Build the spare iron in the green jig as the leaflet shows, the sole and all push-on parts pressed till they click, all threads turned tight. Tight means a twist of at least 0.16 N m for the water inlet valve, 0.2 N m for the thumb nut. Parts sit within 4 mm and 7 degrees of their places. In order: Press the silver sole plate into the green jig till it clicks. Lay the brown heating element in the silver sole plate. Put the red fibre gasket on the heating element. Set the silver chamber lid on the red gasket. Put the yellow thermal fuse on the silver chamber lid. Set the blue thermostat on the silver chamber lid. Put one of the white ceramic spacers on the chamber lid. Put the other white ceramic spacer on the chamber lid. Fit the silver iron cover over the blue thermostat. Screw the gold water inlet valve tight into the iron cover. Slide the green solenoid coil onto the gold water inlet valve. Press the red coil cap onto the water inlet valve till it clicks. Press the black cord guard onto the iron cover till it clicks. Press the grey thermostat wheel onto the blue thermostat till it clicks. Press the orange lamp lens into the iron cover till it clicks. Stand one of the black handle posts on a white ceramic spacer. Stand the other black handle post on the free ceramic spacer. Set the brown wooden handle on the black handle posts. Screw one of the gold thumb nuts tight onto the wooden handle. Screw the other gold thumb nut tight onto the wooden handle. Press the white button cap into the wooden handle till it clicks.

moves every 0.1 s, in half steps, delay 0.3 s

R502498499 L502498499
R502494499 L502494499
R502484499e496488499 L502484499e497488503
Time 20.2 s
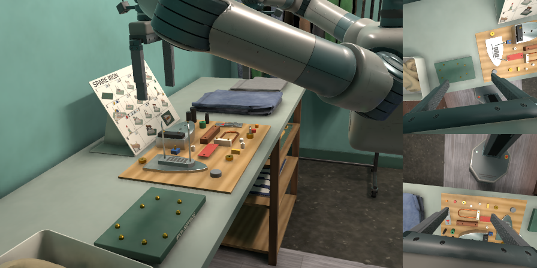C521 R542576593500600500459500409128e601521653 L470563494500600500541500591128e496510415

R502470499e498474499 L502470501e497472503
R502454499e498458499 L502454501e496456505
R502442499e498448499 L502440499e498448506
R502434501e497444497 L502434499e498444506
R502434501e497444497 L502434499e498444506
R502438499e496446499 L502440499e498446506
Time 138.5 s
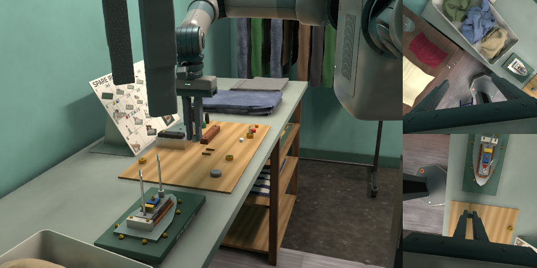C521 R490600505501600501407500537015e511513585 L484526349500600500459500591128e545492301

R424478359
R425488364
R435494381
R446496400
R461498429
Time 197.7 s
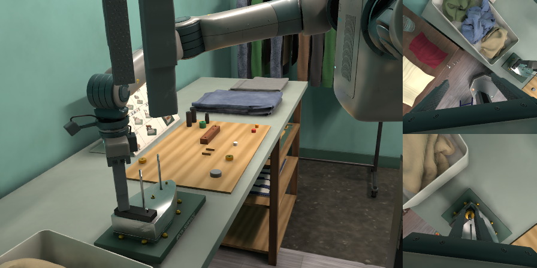C521 R451617449500600500493500600026e489534524 L484526349500600500459500591128e545492301

R504500501500646500500
R501500502500646500500
R502498501500646500500
R502498501499638502500e502510494
R502498501499598502500
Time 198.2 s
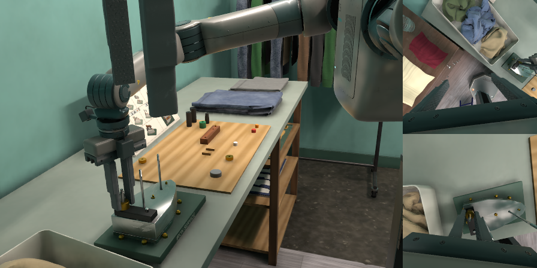C521 R451617449500600501583500556026e490536524 L484526349500600500459500591128e545492301

R502498501499554502500
hold
hold
hold
hold
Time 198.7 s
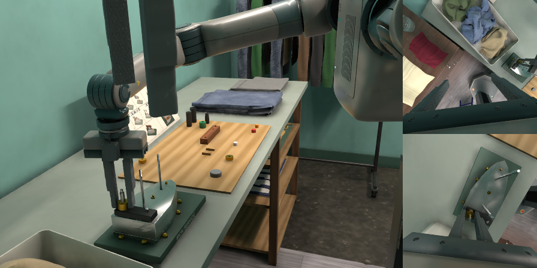C521 R451617449500600501599500486026e490537524 L484526349500600500459500591128e545492301

R501498502498500499510
R501498502498494499508
R501498502500456500500
R501496502500412500500
R504496501500378500500
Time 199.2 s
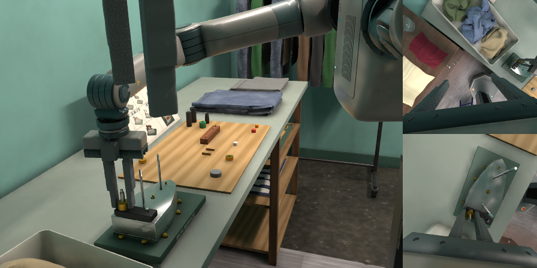C521 R451617449500600500599500485036e490537524 L484526349500600500459500591128e545492301

R504498501500364500500
R504498501500360500500
R501498502500358500500
R501498502500358500500
R501498502500356500500
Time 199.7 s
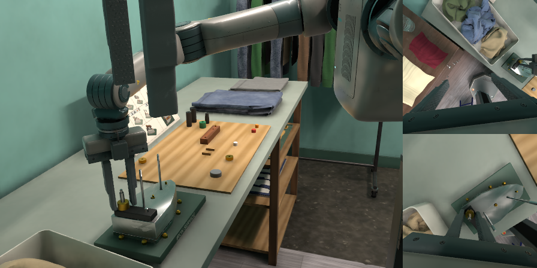C521 R451617449500600501581499559034e489535524 L484526349500600500459500591128e545492301

R502496501498358499500
R504496501498358499500
R503498503500358500500
R503498503500356500500
R501498502500356500500
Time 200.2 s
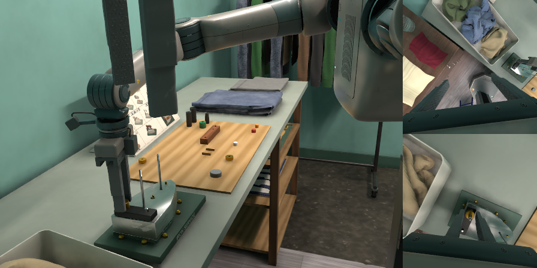C521 R451617449500600500492500600034e489533524 L484526349500600500459500591128e545492301

R502498501500358500500
R502498501500358500500
R502498501500358500500
R501498502500358500500
R503498503500364500487
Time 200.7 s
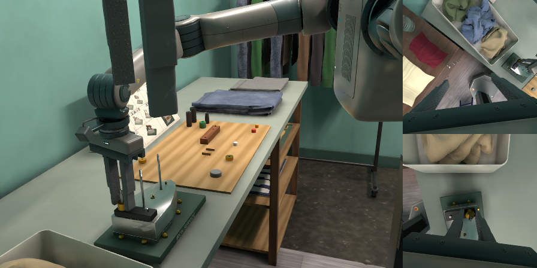C521 R451617449500600500410499545034e489532524 L484526349500600500459500591128e545492301

R503498503500402500500
R504498501500452500500
R501498502500524500493
R501498502500584500500
R502498501500622500500
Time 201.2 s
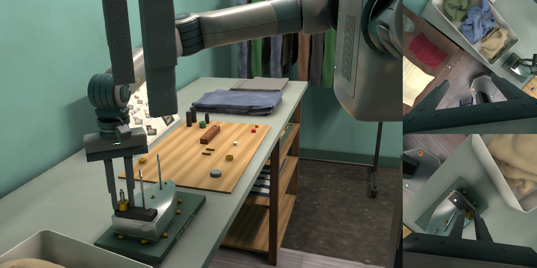C521 R451617449499600500406500465026e489531524 L484526349500600500459500591128e545492301

R504498501500638500504
R504498501500640500500
R502498501499642502500e501504496
R501498502499642502500
R501498502499644502500
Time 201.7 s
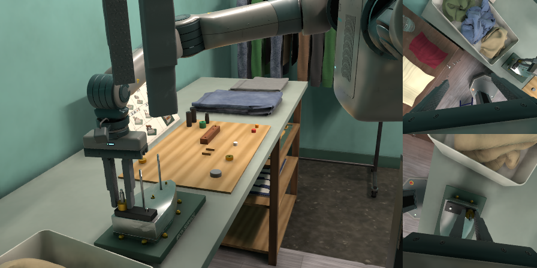C521 R451617449500600501405500531026e489532523 L484526349500600500459500591128e545492301

R501498502498644501500
R502498501498644501500
R502498501499642502500
R504498501500638500500
R504498501498622499500
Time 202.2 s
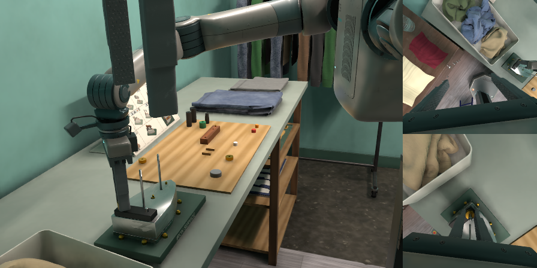C521 R451617449500600501487499599026e489533524 L484526349500600500459500591128e545492301

R504498501498602501500
R501498502498588501500
R501498502498578501500
R501500502498554501500
hold
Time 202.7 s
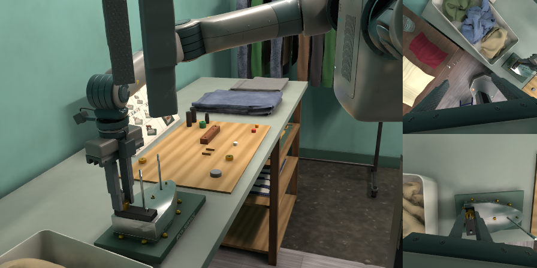C521 R451617449500600501565499576026e489535524 L484526349500600500459500591128e545492301

hold
R504500501500504500500
hold
hold
R504500501500502500490
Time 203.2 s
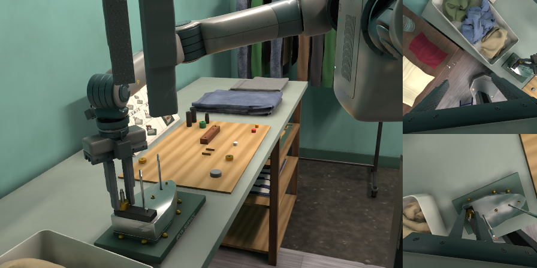C521 R451617449500600500581500559026e489536524 L484526349500600500459500591128e545492301

R504498501500504500500
R504498501500510500500
R504498501500518500500
R504500501500524500500
R504500501500526500500
R504500501500520500500
hold
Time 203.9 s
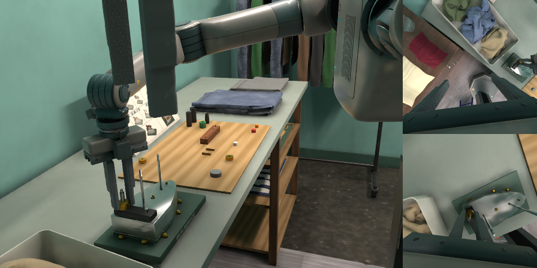C521 R451617449500600501584500554025e489536524 L484526349500600500459500591128e545492301

hold
hold
hold
R504498501500502500513
hold
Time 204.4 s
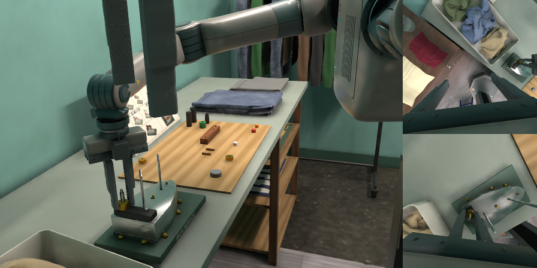C521 R451617449500600501589500545026e490536524 L484526349500600500459500591128e545492301

hold
R501498502
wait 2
R501480502
R501458502
R501426502
